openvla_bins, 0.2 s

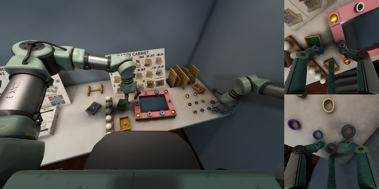R 521 100 650, 0 64 77, 98 -14 11, 46, tips 0 -31 146, 27 16 146, -27 15 146. L -73 26 598, 1 64 77, 97 -20 16, 44, tips 0 30 146, 26 -15 147, -26 -15 147. Base. Head 0 50. Camera 1379, 0 -64 -77

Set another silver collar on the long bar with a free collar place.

128 128 128 128 128 128 80 128 130 128 126 127 128 129 127 128 128 128 128 128 128 128 79 128 128 128 128 128 128 128 128 128 128 128 128 128 128
